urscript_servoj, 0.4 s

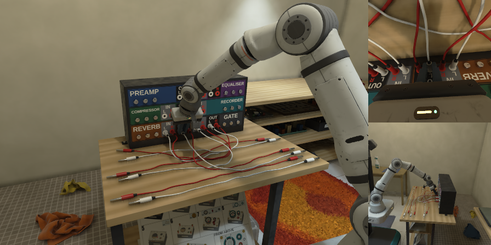R joints -26 26 97 -26 28 42, 686 246 60, 52 4 -85, -7 100 0, 11. Torso joints 300. Base. Camera -156 487 422, 90 -27 -35, -29 -96 -1
servoj([-0.4552, 0.4586, 1.6953, -0.4564, 0.4899, 0.7387])
rq_move(229)
set_torso([0.300])
set_base([0.000, 0.000, 0.0000])

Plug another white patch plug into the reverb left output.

servoj([-0.4454, 0.4879, 1.6565, -0.4648, 0.4870, 0.7404])
rq_move(255)
